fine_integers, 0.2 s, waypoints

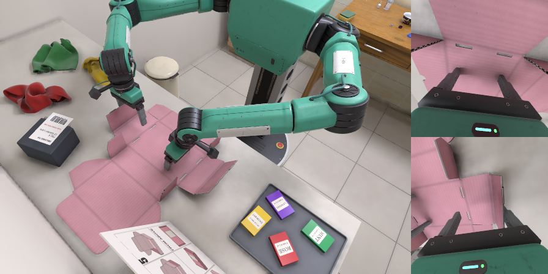R 667 -163 55, 1 14 -99, 0 -99 -14, 92. L 673 49 17, 1 -24 -97, 100 2 0, 92. Base. Camera 1008 375 737, -51 -34 -79, -63 78 6
66672,-16274,5545,-30029,-13,-122,9221,67257,4855,1668,20711,21105,-2522,9202,0,0,0

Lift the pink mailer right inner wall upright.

66783,-16382,2448,-30583,-12,-45,9200,67215,4812,475,20751,21087,-2543,9200,2,3,-3
